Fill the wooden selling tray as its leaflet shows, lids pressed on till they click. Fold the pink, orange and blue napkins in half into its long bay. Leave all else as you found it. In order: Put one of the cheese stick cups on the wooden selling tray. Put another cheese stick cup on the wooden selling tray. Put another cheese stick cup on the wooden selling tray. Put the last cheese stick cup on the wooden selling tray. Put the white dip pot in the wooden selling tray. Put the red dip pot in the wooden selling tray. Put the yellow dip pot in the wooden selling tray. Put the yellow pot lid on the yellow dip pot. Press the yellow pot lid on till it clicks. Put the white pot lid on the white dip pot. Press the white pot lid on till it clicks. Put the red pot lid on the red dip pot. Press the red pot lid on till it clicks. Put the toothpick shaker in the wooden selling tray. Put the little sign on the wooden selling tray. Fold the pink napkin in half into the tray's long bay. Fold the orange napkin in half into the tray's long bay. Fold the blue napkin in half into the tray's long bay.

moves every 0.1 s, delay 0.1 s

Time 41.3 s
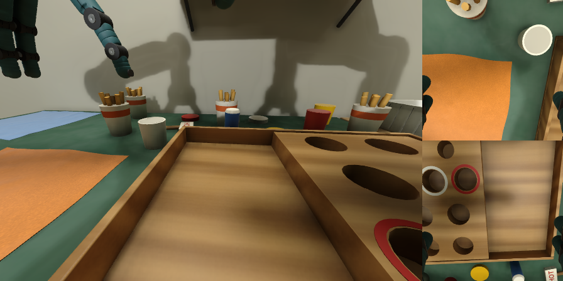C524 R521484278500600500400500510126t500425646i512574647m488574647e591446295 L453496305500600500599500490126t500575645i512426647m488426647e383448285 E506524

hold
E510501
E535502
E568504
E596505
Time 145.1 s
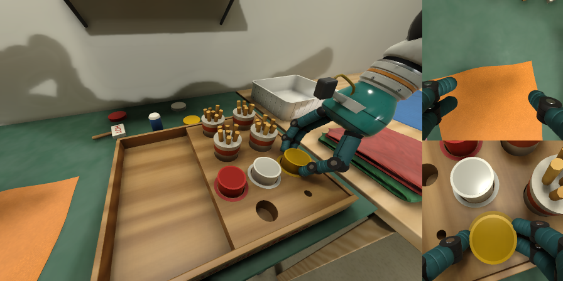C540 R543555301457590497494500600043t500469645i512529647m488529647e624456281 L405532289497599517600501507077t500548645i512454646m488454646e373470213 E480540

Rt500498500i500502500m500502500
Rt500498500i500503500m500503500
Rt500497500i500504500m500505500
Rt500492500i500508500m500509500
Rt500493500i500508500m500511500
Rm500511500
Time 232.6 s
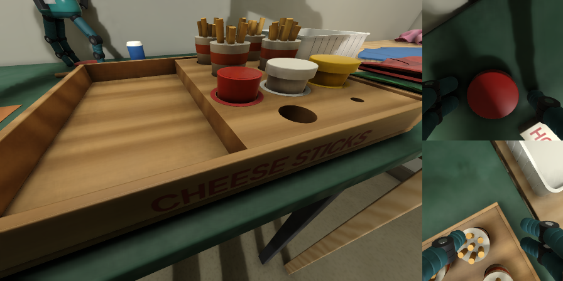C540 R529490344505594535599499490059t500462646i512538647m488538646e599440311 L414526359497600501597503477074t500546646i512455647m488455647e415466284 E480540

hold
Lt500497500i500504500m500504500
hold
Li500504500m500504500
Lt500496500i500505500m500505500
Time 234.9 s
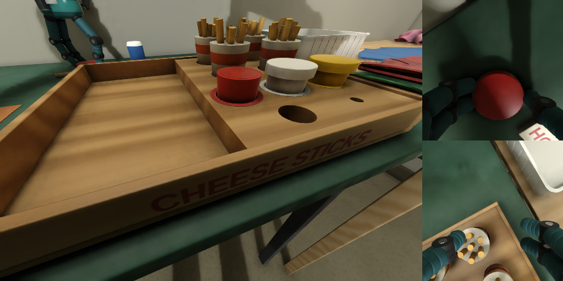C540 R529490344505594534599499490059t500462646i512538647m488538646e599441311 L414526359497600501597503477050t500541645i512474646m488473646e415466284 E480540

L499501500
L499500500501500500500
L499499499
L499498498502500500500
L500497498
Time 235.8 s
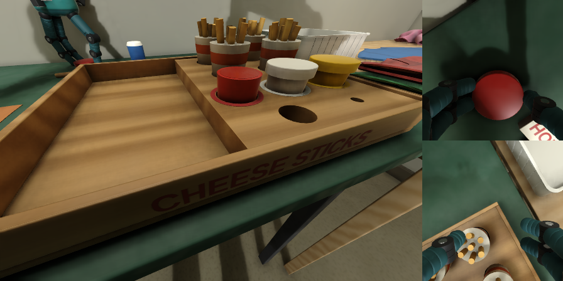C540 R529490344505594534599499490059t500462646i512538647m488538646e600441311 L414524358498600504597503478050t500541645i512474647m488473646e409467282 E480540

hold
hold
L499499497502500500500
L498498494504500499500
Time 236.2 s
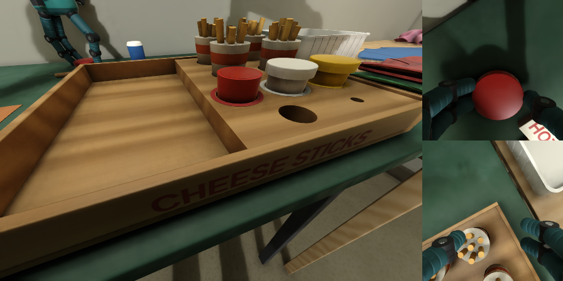C540 R529490344505594534599499490059t500462646i512538647m488538646e600441311 L414524358498600505597503478050t500541645i512474647m488473646e407467281 E480540

R500500500 L496496487506501498500
L496493482508502498500
L498490477509502498500
L501489474509502497500
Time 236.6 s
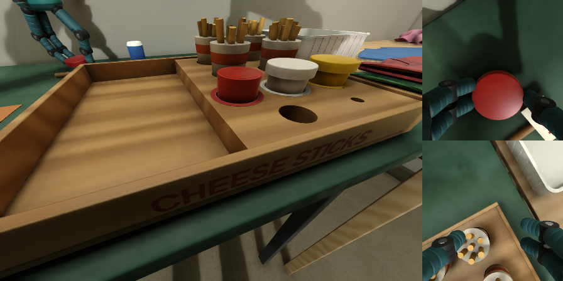C540 R529490344505594534599499490059t500462646i512538647m488538646e600441311 L412522353500599515597504476050t500541645i512474647m488473646e396469274 E480540

L503488473508502497500
L504487473507502498500
L506487474505502498500
L508488475503503498500
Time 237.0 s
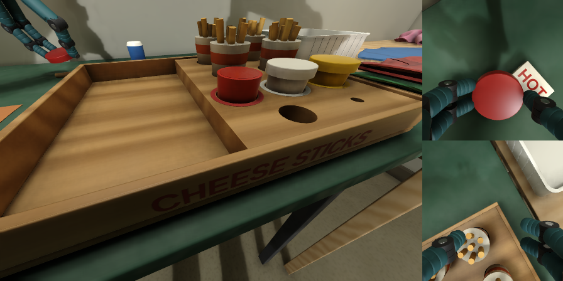C540 R529490344505594534599499490059t500462646i512538647m488538646e600441311 L414516341503596527597504474050t500541645i512474647m488473646e381469260 E480540

L511488476501504499500
L512487477498504500500
L514487478497504501500
L515488479497505501500
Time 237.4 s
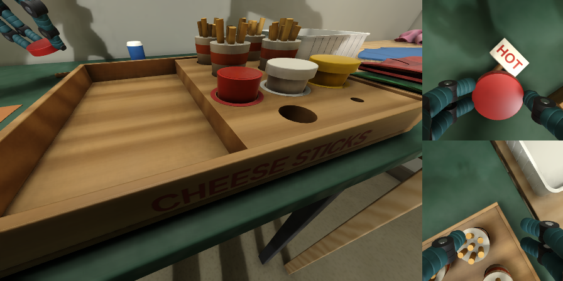C540 R529490344505594534599499490059t500462646i512538647m488538646e600441311 L419510330506596527595503468050t500541645i512474647m488473646e376466253 E480540

L516489479497505501500
L517490480497505501500
L518491481497504501500
L518493482496504501500
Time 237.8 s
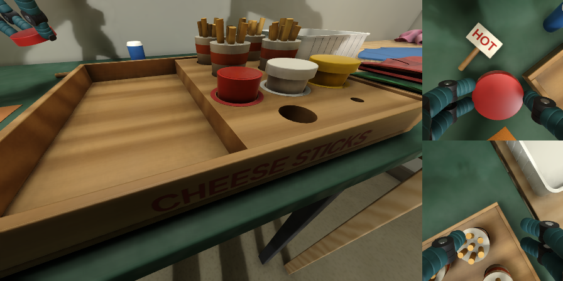C540 R529490344505594534599499490059t500462646i512538647m488538646e600441311 L427505321506597523592503462050t500541645i512474647m488473646e375464253 E480540

L520494484495504502500
L523494485495504502500
L525495486495504502500
L525496488495504502500
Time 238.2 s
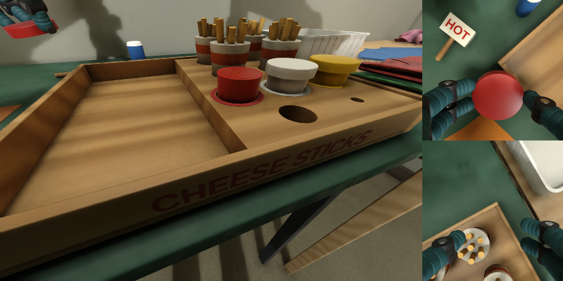C540 R529490344505594534599499490059t500462646i512538647m488538646e600441311 L435503315505598517590503457050t500541645i512474647m488473646e378463256 E480540

L524497490496503502500
L522497492496503501500
L516498494497502501500
L509499497
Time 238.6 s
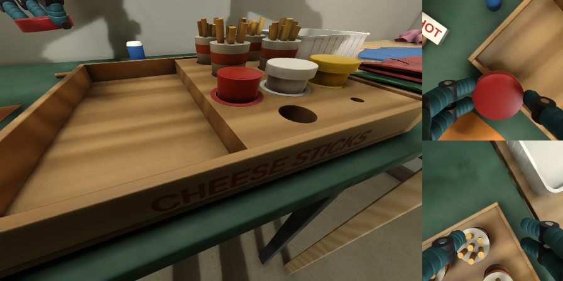C540 R529490344505594534599499490059t500462646i512538647m488538646e600441311 L445501310503599510588503452050t500541645i512474647m488473646e384461264 E480540

L504500499
hold
hold
L500501500
R500501500
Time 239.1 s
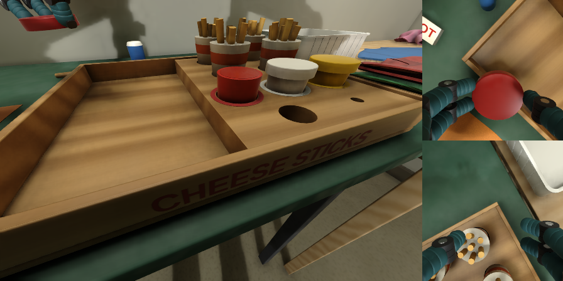C540 R529490344505594534599499490059t500462646i512538647m488538646e600441311 L446502310502599510588503452050t500541645i512474647m488473646e385461265 E480540

Re500498499 L500501500e500498499
R500501500e501494499 Le500496498
Re501491499 Le500494497
R500502500e500490499 L500501500e501492496
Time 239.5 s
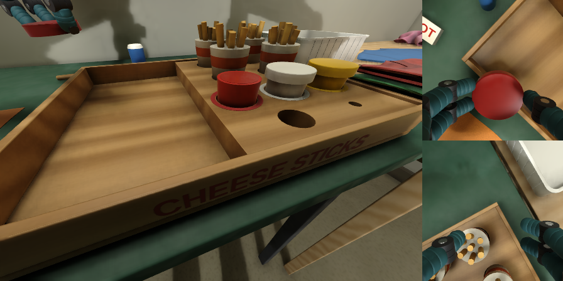C541 R532495346505594535599499490059t500462646i512538647m488538646e603445313 L449507312502599510588503453050t500541645i512474647m488473646e388466266 E480540

R500503500499500500500e500489499 L500502500e501491495
Re500486498 L500502500e501489495
Re499486498 Le501489494
Re499486498 L500502500e502488494
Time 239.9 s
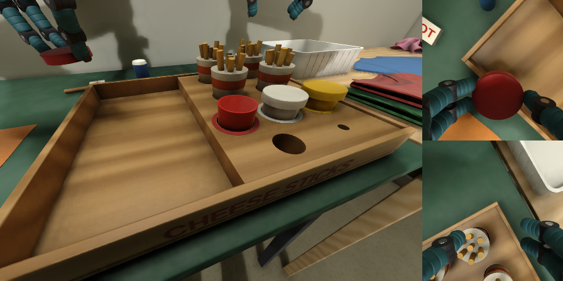C540 R530498343504594534600499491059t500462646i512538647m488538646e601440309 L447509308502599510588503453050t500541645i512474647m488473646e386463259 E480540

Re499485498 Le503487493
Re498485498 Le504487493
Re498485497 Le505486492
Re497485496 L500501500e506485491
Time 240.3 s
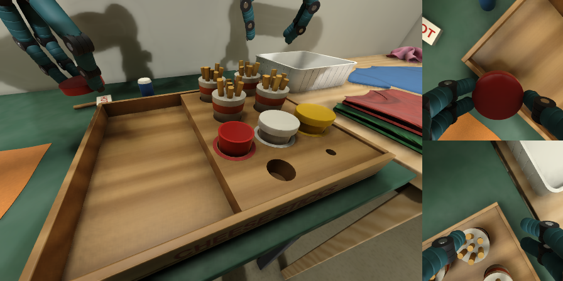C540 R530506343504594534600499491059t500462646i512538647m488538646e601444310 L448518309502599510588503453050t500541645i512474647m488473646e388467257 E480540

Re496483495 L501500500e507483490
Re496483494 Le509483490
R500500500e495484493 L500500500e510483489
Re495485492 Le511484489
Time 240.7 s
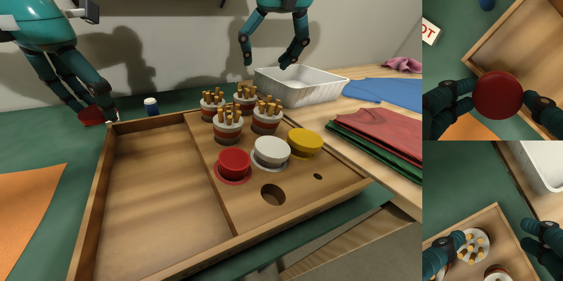C540 R528517345504594534600499491059t500462646i512538647m488538646e596446308 L445529309502599510589503454050t500541645i512474647m488473646e390469253 E480540

R500500500e496489493 L500500500e509488491
R500500499e497493494 Le507492493
Re498496496 L500500500
R500497500
